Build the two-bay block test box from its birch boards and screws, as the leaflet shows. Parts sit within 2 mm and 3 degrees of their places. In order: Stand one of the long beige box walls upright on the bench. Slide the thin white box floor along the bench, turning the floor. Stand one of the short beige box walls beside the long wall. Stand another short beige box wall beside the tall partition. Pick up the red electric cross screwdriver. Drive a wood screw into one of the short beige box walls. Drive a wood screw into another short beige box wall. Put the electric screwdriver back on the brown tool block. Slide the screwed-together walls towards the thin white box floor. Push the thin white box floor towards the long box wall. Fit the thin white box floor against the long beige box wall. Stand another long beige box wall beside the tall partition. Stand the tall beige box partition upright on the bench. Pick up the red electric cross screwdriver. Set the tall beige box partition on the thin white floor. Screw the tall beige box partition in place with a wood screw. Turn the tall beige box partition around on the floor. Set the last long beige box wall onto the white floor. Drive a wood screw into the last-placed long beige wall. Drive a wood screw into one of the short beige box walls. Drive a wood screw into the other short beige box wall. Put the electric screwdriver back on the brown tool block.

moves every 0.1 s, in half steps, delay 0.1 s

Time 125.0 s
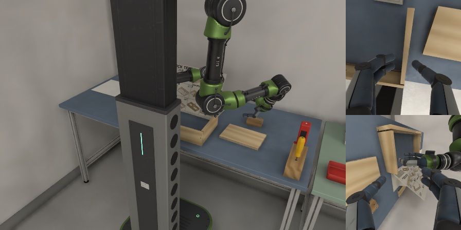C530 R592670562431553549450416521068t500457645i512542647m488543647e539636516 L552694588490599504587510453036t500527645i512474646m488474646e458636575

R592454412481500450500t500503500i500498500m500498500
R594454413478500451500t500516497i500486498m500486498
R595456411476500452500t500493501i500503500m500503500
R594456413472502455500
R594456413470502456500
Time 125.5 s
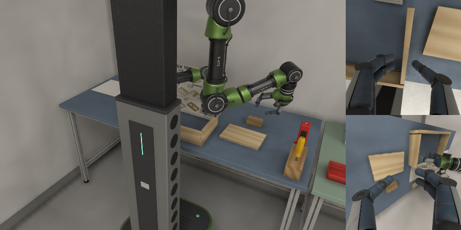C530 R613662543456581539424443532050t500467645i512534646m488534646e545636518 L552694588490599504587510453036t500527645i512474646m488474646e458636575

R593456415467504457500
R593458415464504458500t500498500
R592460417463506461500
R592464423464506464500
R587480443466506469500
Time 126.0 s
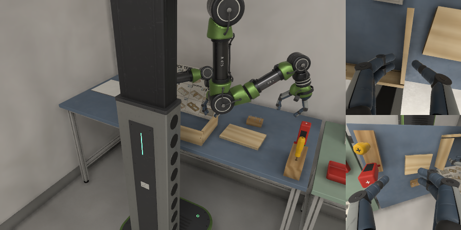C530 R634653525484597518413477544062t500460645i512538646m488539646e553636518 L552694588490599504587510453036t500527645i512474646m488474646e458636575

R579500465470506473500
R568522495478504481500
R554536518486504487500
R539542531
R525538533
